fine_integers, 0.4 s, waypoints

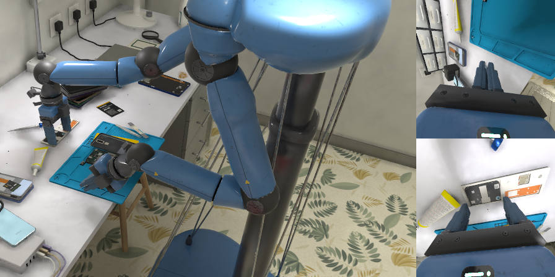R 603 8 26, -14 -1 -99, -1 -100 1, 76. L 386 214 58, 71 0 -71, -71 0 -71, 7. Base. Camera -130 1092 989, 17 -79 -59, -94 -30 13
60258,801,2637,31271,-137,-2145,7578,38551,21353,5795,-17624,17548,-7252,657,0,0,0

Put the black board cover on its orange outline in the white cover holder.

60179,784,3570,31268,-142,-2150,7578,38539,21349,5802,-17622,17547,-7253,49,15,12,1
